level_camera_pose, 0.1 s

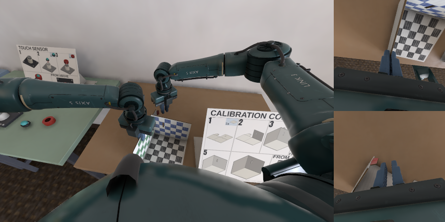R -12 448 407, 0 100 1, 85 0 53, 12. L -100 420 240, -3 100 1, 96 3 -27, 2. Base. Camera 561, 0 75 67, 100 0 0
R497612352500600501585500553012 L475605310497600501596503473002 B500500500

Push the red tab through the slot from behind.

L475607310496600501596505473000
